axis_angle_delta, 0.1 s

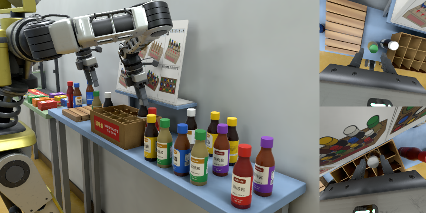R 443 -105 145, 25 -7 -97, -27 -96 0, 42. L 376 192 187, 26 0 -97, -1 -100 0, 50. Base. Camera -213 -1031 390, 61 76 -23, 78 -62 0

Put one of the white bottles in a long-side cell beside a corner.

right position: 0.0 0.0 -0.1; rotation: -1.00 0.01 -0.05 0.1; gripper: 4.2
left position: 0.0 0.0 0.0
base: 0.0 0.0 0.0
